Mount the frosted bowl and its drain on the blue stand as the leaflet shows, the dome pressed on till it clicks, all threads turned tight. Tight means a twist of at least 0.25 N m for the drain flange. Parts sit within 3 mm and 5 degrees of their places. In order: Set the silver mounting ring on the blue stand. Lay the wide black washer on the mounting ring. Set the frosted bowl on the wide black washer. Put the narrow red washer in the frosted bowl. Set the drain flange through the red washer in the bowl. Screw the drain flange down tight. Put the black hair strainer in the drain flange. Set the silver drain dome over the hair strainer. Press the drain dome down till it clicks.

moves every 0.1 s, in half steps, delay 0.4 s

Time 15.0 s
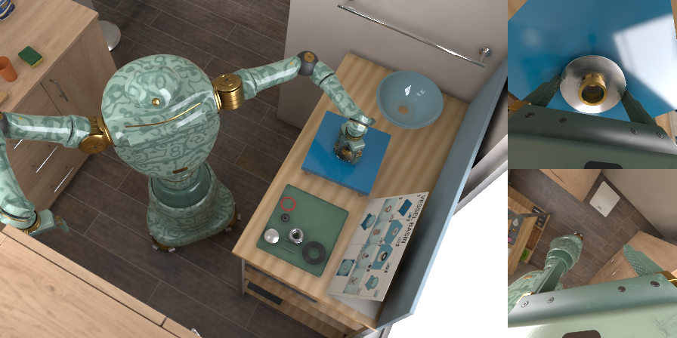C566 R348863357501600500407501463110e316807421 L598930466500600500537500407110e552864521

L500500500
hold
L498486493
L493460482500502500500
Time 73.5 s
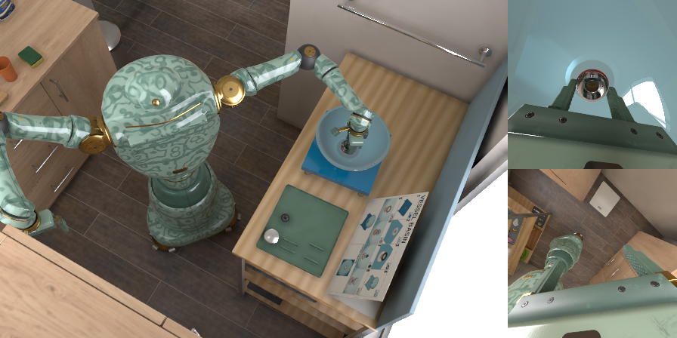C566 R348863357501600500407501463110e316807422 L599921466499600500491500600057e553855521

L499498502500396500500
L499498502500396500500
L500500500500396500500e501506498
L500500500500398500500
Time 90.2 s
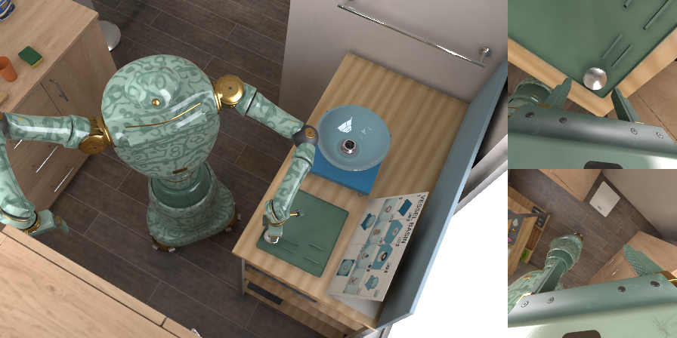C566 R348863356501600500407501463110e316807421 L524935384500600500498500400074e551879452

hold
L502520501e494518501
L500542503
L500546503
L502538501501500498500
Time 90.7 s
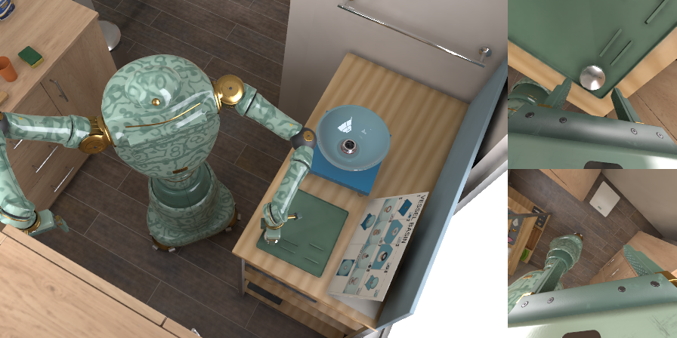C566 R348863357501600500407501463110e316807421 L523937383500600500498500400074e549881450

L500528500
L499522502
L499512502
hold
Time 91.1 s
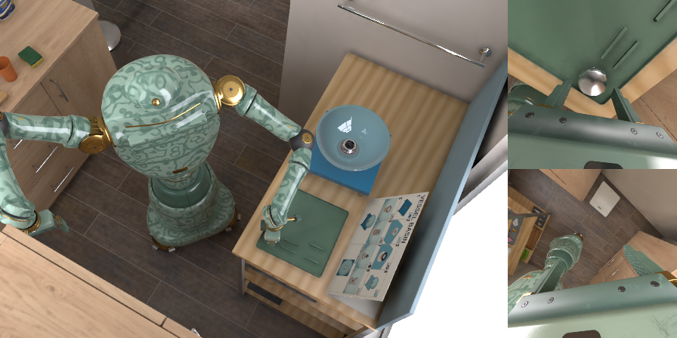C566 R348863357501600500407501463110e316807421 L523944383500600500498500400074e548885451

hold
L500498500500500500460
L500498500500500500460
L500498500500500500460
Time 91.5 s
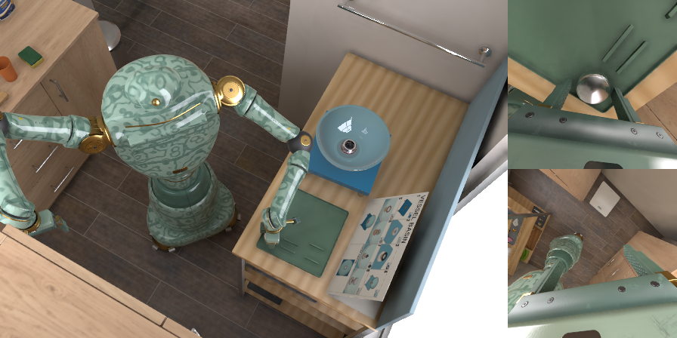C566 R348863357501600500407501463110e316807421 L523949383500600500498500400074e547887451

L500498500499500502490
L499500502500500500490
L499500502500500500490
hold
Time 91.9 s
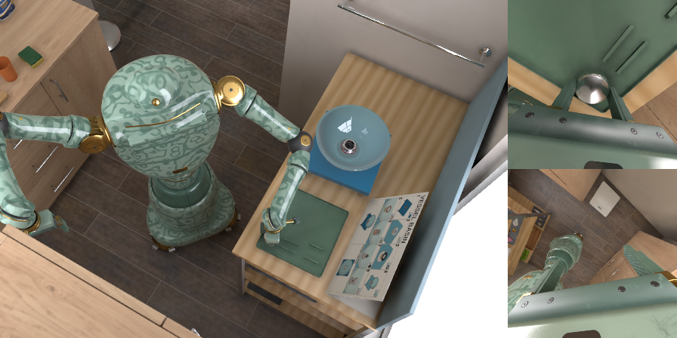C566 R348863357501600500407501463110e316807421 L523949383500600500498500400056e547887451

hold
hold
hold
L506468505
L513436513
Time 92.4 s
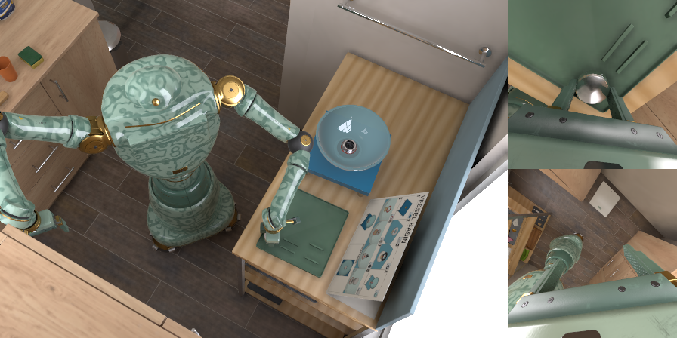C566 R348863357501600500407501463110e316807421 L523949383500600500498500400056e547887451

L530424533500498500500
L547428554500494500500
L560434566502492501500
L565438570503490500500
L565440570501488498500
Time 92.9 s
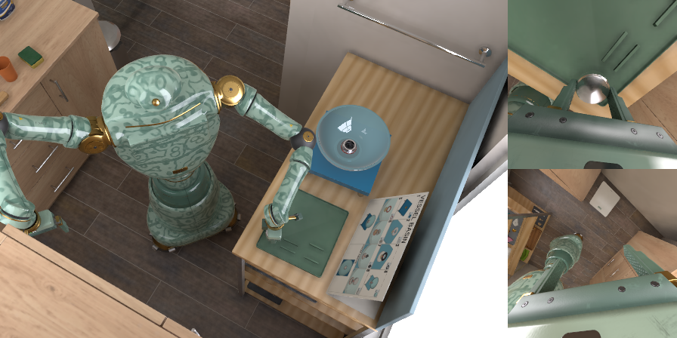C566 R348863356501600500407501463110e316807421 L525941385500600500498500400056e549884452

L562440570502488501500
L562440570502490501500
L565440570501490498500
L566438571501488498500
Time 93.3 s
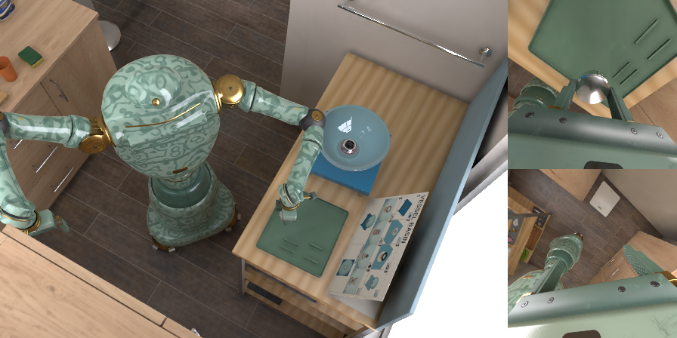C566 R348863357501600500407501463110e316807421 L538927399500600500505500400056e557874466

L565438570502488501500
L565440570502488501500
L566440571501488498500
L566446571501488498500
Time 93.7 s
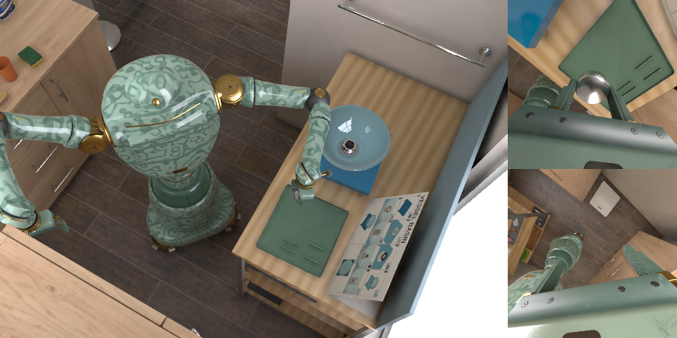C566 R348863357501600500407501463110e316807421 L551914413500600499513499401056e561866483

L568454575500488500500
L571472578502488501500
L576490581503488500500
L575508583501486498500
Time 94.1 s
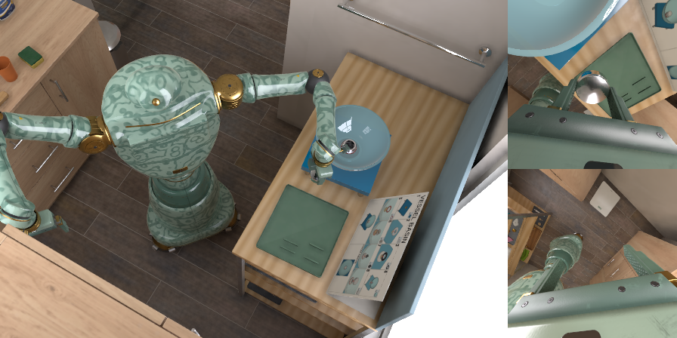C566 R348863357501600500407501463110e316807421 L565901429500600499521499402056e560860498

L572522581501486498500
L570534577501488498500
L565542570500490500500
L556542561
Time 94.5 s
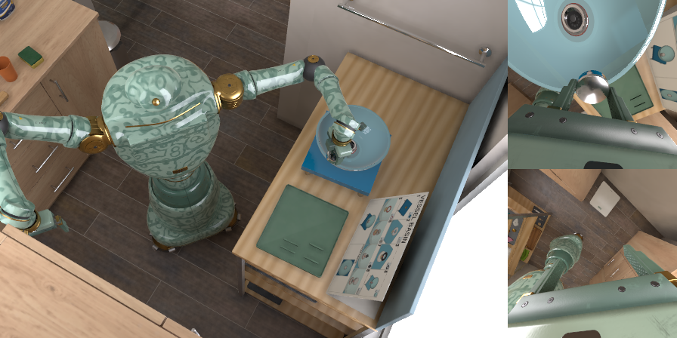C566 R348863357501600500407501463110e316807421 L580897445499600500530500405056e557857511

L548540552501498498500
L532538537501498498500
L519534522
L510520510
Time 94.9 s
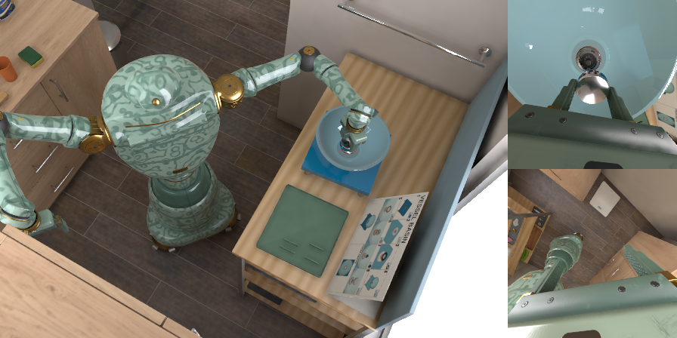C566 R348863357501600500407501463110e316807421 L593903460499600500537500407056e553855519

hold
hold
hold
hold
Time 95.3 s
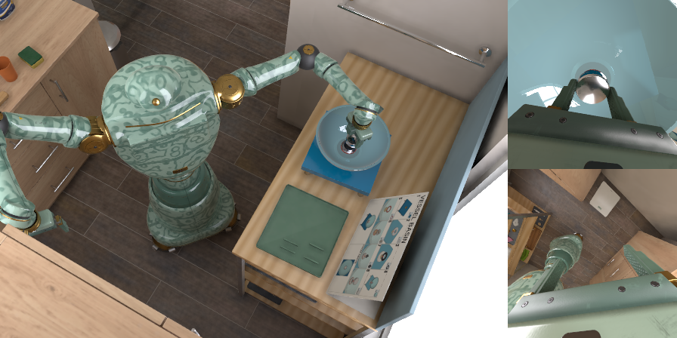C566 R348863357501600500407501463110e316807421 L601912468500600500539500408056e552855522

L489500491
L479502484
L483506489
L492508497
L498512499
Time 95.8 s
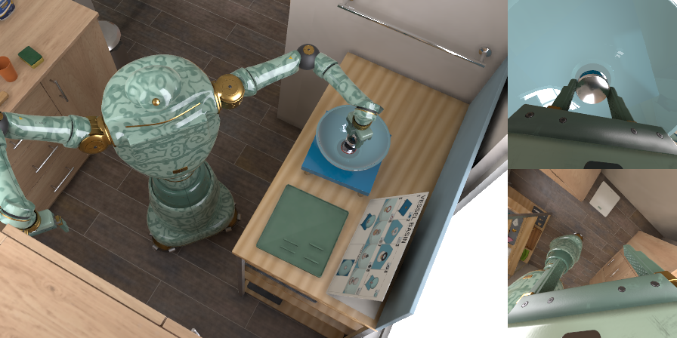C566 R348863357501600500407501463110e316807421 L601912468500600500539500408056e552855522

L500514500
L500520500
L499522502
L499516502
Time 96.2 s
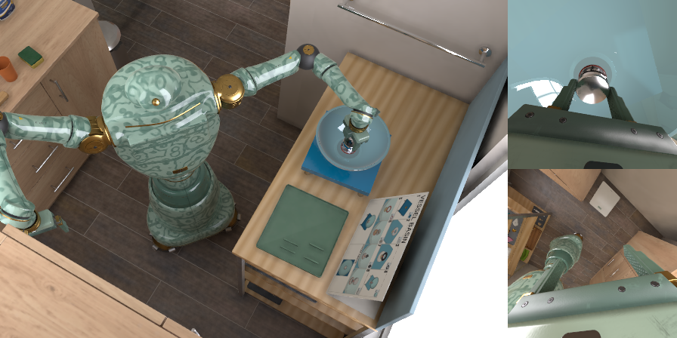C566 R348863357501600500407501463110e316807421 L598914466500600500539500408056e552855522

hold
hold
hold
L500506500500500500514
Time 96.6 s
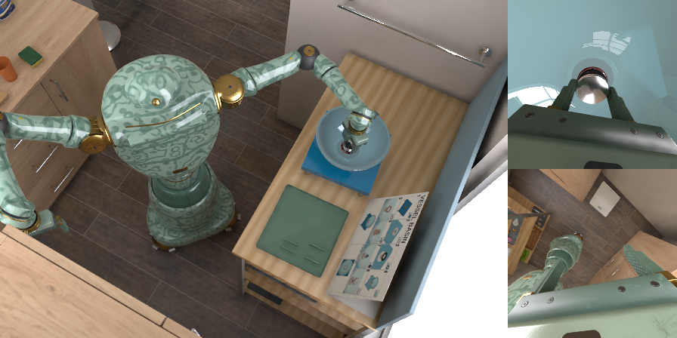C566 R348863357501600500407501463110e316807421 L598918466500600500539500408056e552856521

hold
hold
hold
L499484502
L500458503
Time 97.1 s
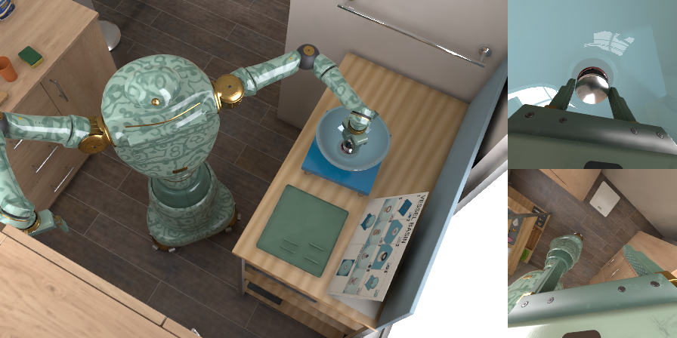C566 R348863357501600500407501463110e316807421 L598918466500600500539500408061e552856522

L500454503500500500460
L499476502500500500460
L500494500500500500460
L500500500502500501482
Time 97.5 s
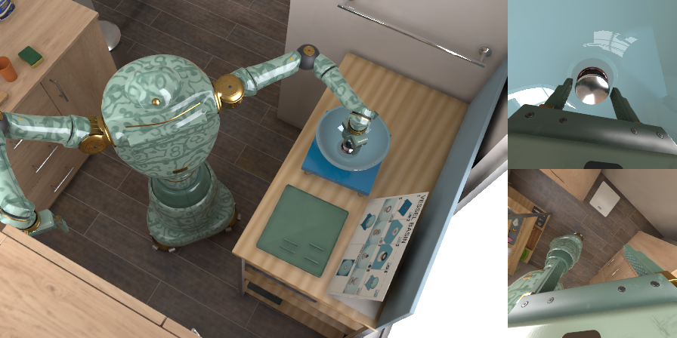C566 R348863357501600500407501463110e316807421 L598918466500600500539500408070e552855522

hold
hold
L500504500
L500516500
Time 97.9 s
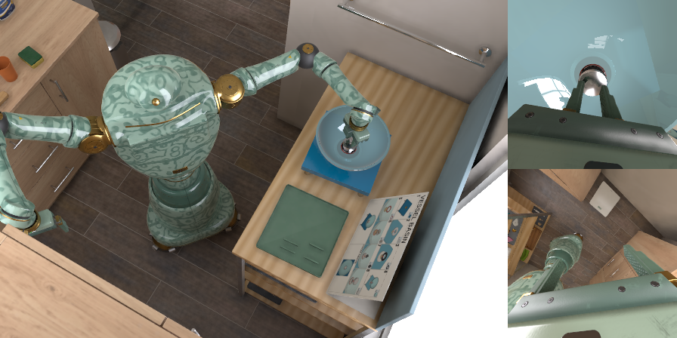C566 R348863357501600500407501463110e316807421 L598912467500600500539500408022e552855522

L500520500e500512503
Le499508502
hold
hold
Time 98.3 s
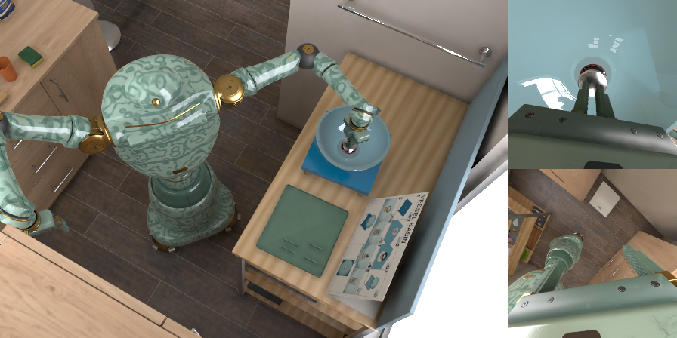C566 R348863357501600500407501463110e316807421 L598912466500600500539500408014e552855522

hold
L502514501
L502522501
L502528501
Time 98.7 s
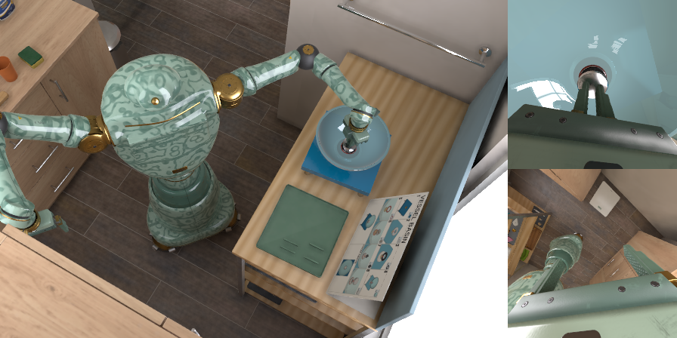C566 R348863357501600500407501463110e316806421 L598914466500600500539500408014e552856522

L502534501
L502534501
hold
hold
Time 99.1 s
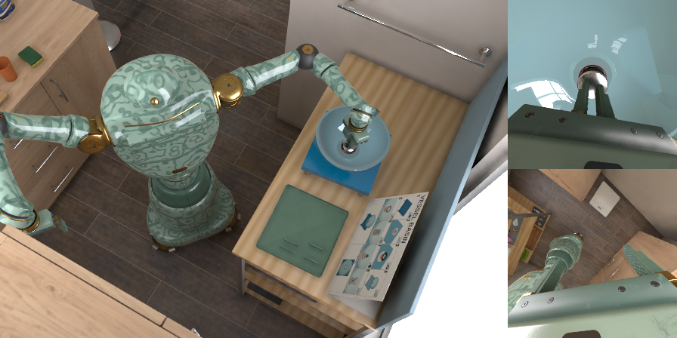C566 R347863357501600500407501463110e316806421 L598914466501600499539499408014e552856522

L500502503
L500468503
L500428500
L492402501498500499540
L474400505500500500540
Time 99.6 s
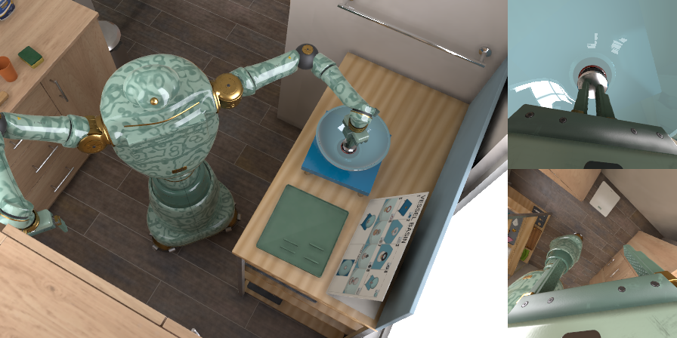C566 R347863357501600500407501463110e316806421 L598914466501600499539499408014e552856522

L460408507500500500540e492490514
L447418510500500500540
L439426511500500500540e483476525
L443436512502500501540e483460519
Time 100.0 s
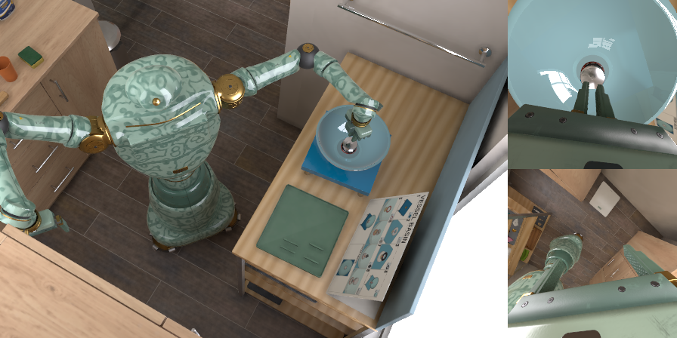C566 R348863357501600500407501463110e316806421 L598901467500600500539500408014e552854522

L454452510502500501536e483460515
L475474503
L492490501
hold
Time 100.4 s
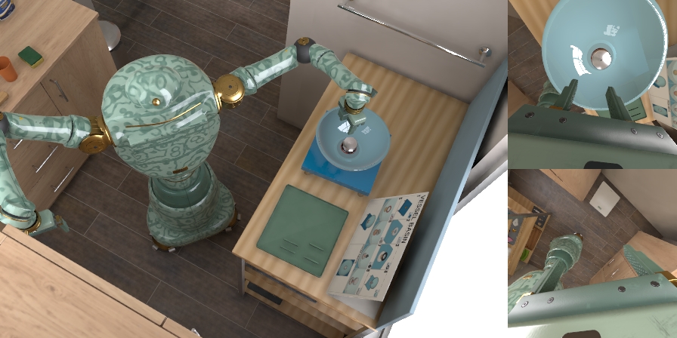C566 R348863357500600500407501463110e316806421 L587884468501600499539499408054e549850527

hold
hold
hold
hold
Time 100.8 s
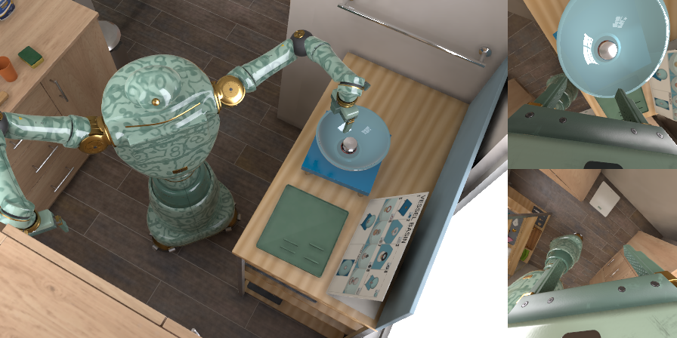C566 R348863357501600500407501463110e316807421 L581877469501600500539500408090e547845529

L500500500
hold
hold
hold
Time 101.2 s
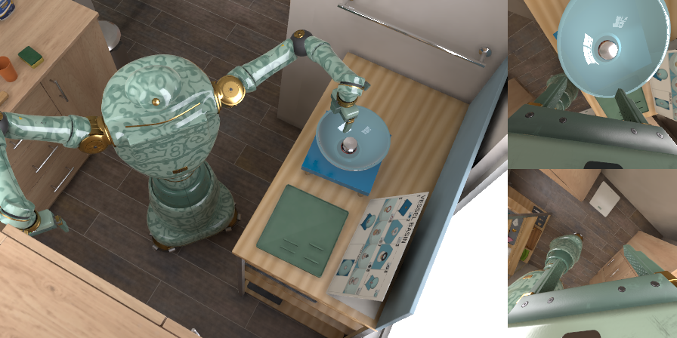C566 R348863357501600500407501463110e316807421 L581877470500600500539500408090e547845529

hold
hold
hold
hold
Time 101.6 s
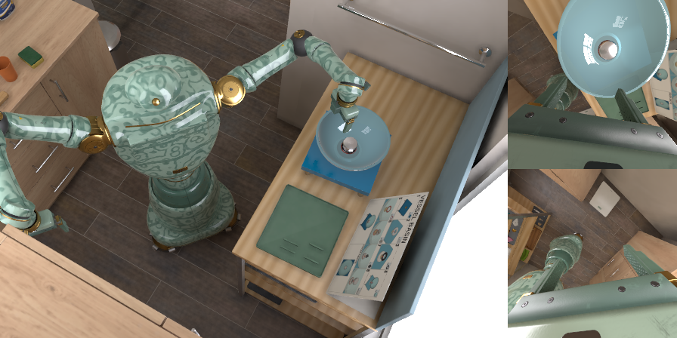C566 R348863357501600500407501463110e316807421 L581877469500600500539500408090e547845529

done
